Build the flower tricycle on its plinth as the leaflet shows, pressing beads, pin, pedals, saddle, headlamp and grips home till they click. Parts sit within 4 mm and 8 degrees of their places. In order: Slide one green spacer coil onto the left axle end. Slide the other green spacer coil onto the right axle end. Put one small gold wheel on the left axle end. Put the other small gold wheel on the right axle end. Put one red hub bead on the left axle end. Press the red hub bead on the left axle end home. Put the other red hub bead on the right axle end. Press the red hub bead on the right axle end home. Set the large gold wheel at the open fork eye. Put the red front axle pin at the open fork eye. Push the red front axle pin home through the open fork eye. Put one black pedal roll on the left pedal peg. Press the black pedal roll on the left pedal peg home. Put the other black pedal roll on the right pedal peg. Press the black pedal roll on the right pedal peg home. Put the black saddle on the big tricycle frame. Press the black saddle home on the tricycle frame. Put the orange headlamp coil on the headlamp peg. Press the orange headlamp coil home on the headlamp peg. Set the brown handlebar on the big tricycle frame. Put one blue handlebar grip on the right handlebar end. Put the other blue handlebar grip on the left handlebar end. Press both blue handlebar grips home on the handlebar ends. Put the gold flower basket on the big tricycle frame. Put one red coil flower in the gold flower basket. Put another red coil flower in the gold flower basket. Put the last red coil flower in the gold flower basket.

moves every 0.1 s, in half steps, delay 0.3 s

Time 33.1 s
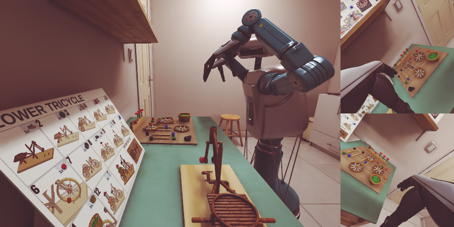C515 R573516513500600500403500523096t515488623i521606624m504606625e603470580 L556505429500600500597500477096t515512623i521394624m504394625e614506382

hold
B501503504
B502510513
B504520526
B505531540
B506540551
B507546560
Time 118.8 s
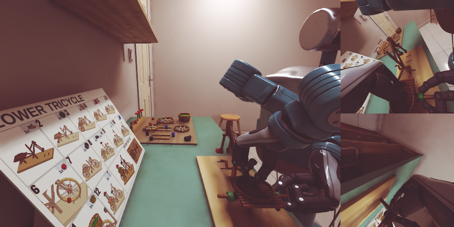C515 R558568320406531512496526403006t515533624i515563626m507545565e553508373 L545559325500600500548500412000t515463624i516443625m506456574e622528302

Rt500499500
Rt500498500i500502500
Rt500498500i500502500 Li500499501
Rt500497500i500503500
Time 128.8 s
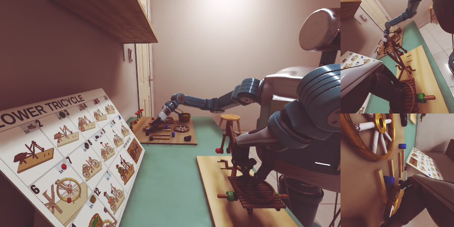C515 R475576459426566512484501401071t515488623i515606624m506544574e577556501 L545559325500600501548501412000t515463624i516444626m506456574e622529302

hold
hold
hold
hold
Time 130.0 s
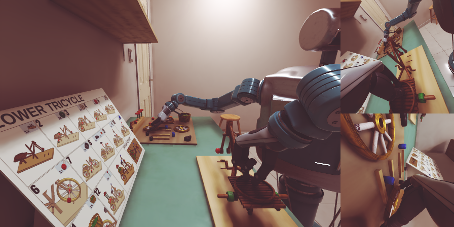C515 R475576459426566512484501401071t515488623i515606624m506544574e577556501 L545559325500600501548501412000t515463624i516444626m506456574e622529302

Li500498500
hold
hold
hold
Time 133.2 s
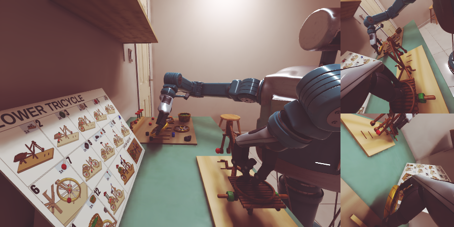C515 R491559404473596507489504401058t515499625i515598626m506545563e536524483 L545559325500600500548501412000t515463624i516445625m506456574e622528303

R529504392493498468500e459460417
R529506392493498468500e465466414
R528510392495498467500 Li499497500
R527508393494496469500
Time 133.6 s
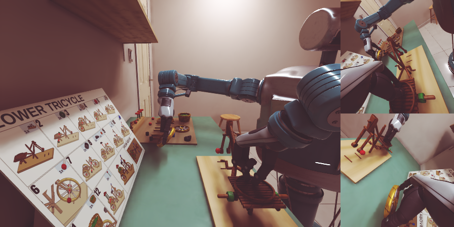C515 R497559384494600504492503400058t515499625i515598626m506545563e528517471 L545559325500600500548500412000t515462624i516445626m506456574e622528303

R529508392494496469500
R528510392495498467500
R528510392496498465500e492514388
R527510393497498468500e500522385
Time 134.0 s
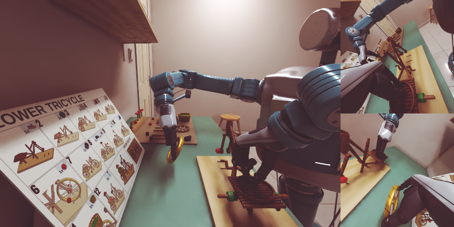C515 R505560358520598500495501400058t515499625i515598626m506545563e520512445 L545559325500600500548500412000t515462624i516444625m506456574e622528303

R530512395497498468500e509530388
R533518408498498471500e515542399
R536520426499498478500e517546424 Lt500503500i499498501
R533522451499500484500
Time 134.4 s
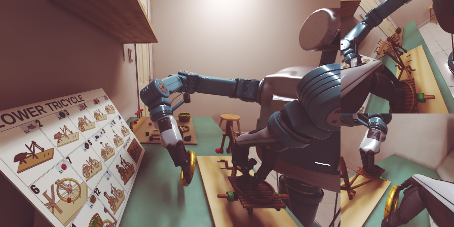C515 R512562335544590499497501400058t515499625i515598626m506545563e520516421 L545559325500600500548500412000t515462624i516444625m506456574e622528303

R527518475
R518512490
Li499497501
Li499496501
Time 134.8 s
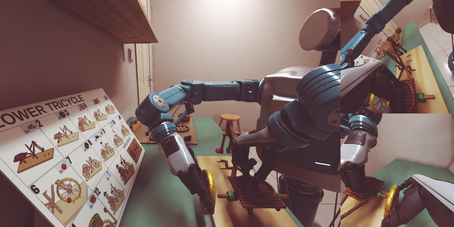C515 R519565322557582499498500400058t515499625i515598626m506545563e522523410 L545559325500600500548500412000t515463624i516444625m506456574e622528302

Lt500500501
hold
hold
hold
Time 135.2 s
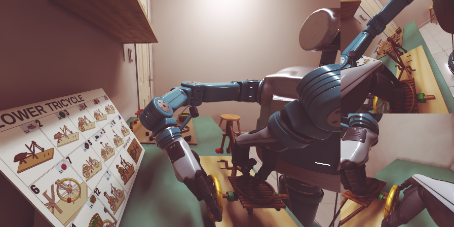C515 R522567321557582499498500400058t515499625i515598626m506545563e522524410 L545559325500600500548501412000t515464624i516445626m506456574e622528302

hold
hold
hold
R499502497 Lt501501500
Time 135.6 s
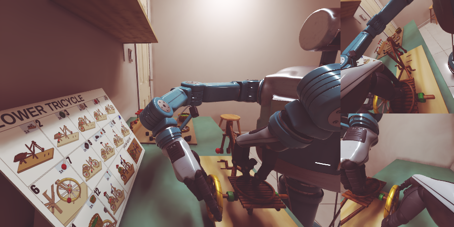C515 R522567321557582499498500400058t515499625i515598626m506545563e522524410 L545559325500600500548500412000t515463625i516444626m506456574e622528302

hold
R498502499
Lt501500500
hold
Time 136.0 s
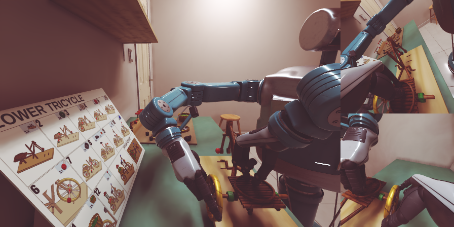C515 R521567321557582499498500400058t515499625i515598626m506545563e522524410 L545559325500600500548500412000t515463625i516444626m506456574e622528302

hold
hold
R498502499501500498500 Lt501500499
R500500500501502494500
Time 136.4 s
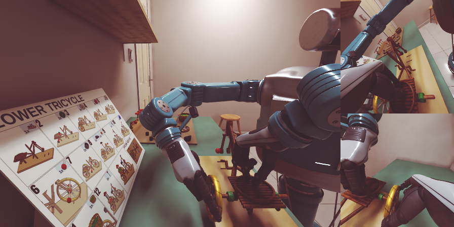C515 R521567321557582499498500400058t515499625i515598626m506545563e522524410 L545559325500600500548500412000t515463625i516444626m506456574e622528302

R502500501500504491500
R501500503500504491500
R504502502501502494500 Lt499500501
R506502501
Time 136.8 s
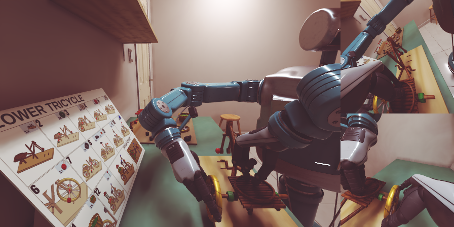C515 R521567321559581499497500400058t515499625i515599626m506545563e522524410 L545559325500600500548500412000t516463624i516444626m506456574e622528302

R507502499 Li499496500
R505500498
R503500499
hold
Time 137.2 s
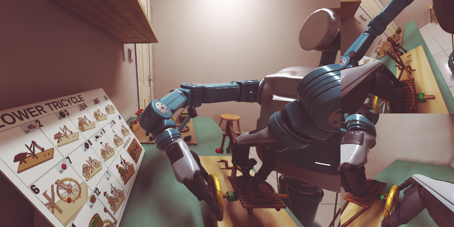C515 R523566321562578498495500400058t515499625i515599626m506545563e522525411 L545559325500600501548501412000t515463624i516444626m506456574e622529302

hold
hold
R504502500
R512502499
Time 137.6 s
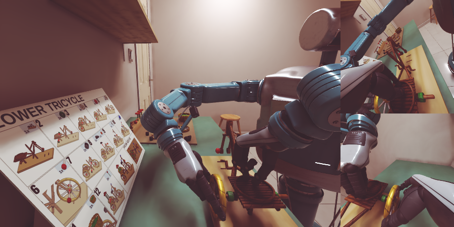C515 R524566321562578498495500400058t515499625i515598626m506545563e522525411 L545559325500600500548500413000t515462624i516442625m506456574e622528302

R516500499 Li500499501
R518500499
R513502500 Li500500501
R509502500 Lt499501500
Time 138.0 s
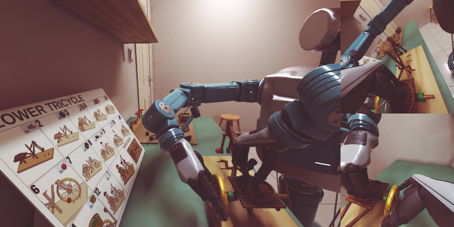C515 R525567321562578497495500400058t515499625i515599626m506545563e522525412 L545559325500600500548500413000t515462624i516442625m506456574e622528302

hold
hold
hold
Rt500507501i501494501
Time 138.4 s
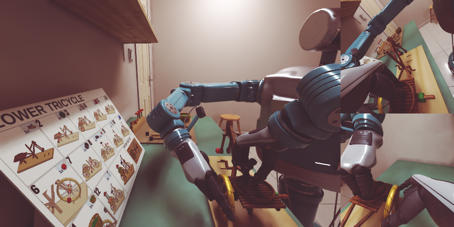C515 R528567321562578498495500400058t515499625i515598626m506545563e521525413 L545559325500600500548500413000t515463625i516444626m506456574e622528302

Rt499500500i500499500
Rt500499500i500501500
Rt500499500i499502500
Rt501498500i500502500
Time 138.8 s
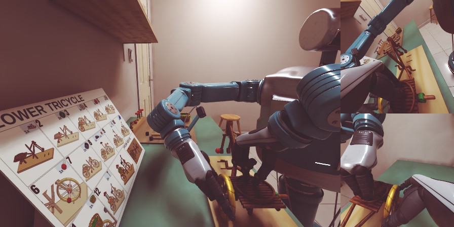C515 R528566321562578498495500400059t515498625i515599626m506545563e521525413 L545559325500600500548501413000t515463624i516444626m506456574e622528302

Rt500497500i500502499
Rt500492499i500504499m500499504 Lt498500500
Rm500499507
Rm500498508
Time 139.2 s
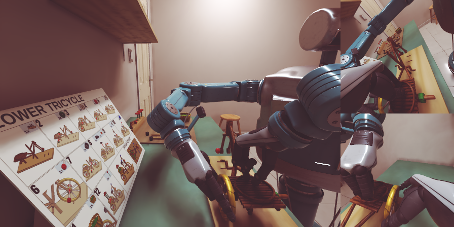C515 R528566321562578497495500400062t515496624i515602625m506545563e521525413 L545559325500600500548501413000t515463624i516444626m506456574e622528302

Rm500500506
Rt501499500m500500504
hold
Rm500500502
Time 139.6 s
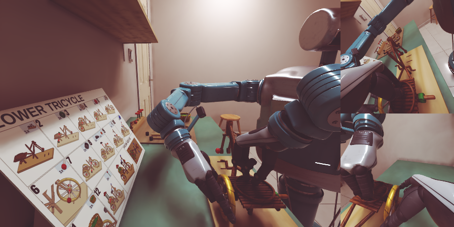C515 R528567321562578498495500400071t514489623i515605624m506543571e521525413 L545559325500600500548501413000t514463624i516444626m506456574e622528302

Lt500500499
Li499498500
hold
Lt500500501
Li499497501
R496498498
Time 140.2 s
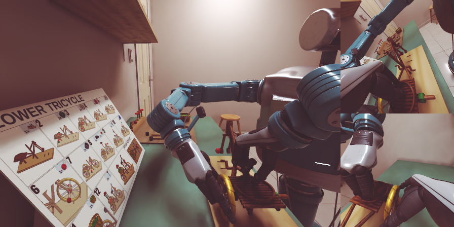C515 R528567321562578498495500400072t516488623i515605624m506543574e521525413 L545559325500600501548501412000t514463624i516444625m506456574e622529302

R491496500 Lt501500500
R483492503 Lt501501500
R473488507
R466482522
R467480544499496502500
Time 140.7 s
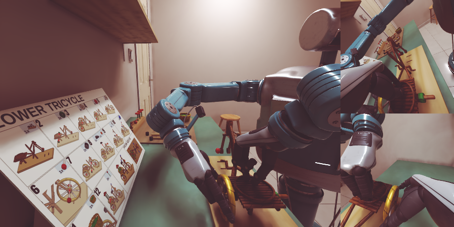C515 R527566321562578497495500400072t516488623i515605624m506543574e521524413 L545559325500600500548501412000t514462624i516443626m506456574e622528302

R473480569499494502500
R481480590498492504500
R484484603500492504500 Lt501501500
R487488611500490504500e494490594
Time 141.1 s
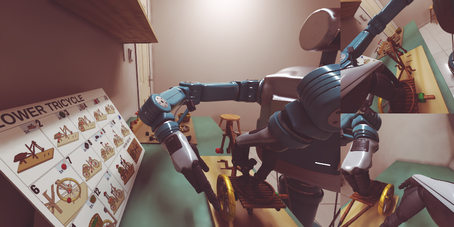C515 R521563326562579498496500400072t516488623i515605624m506543574e521524416 L545559325500600501548501412000t515462624i516444626m506456574e622529302

R489492611500490504500e501490593
R489496611499490506500
R489500611501490507500
R491502610501490507500
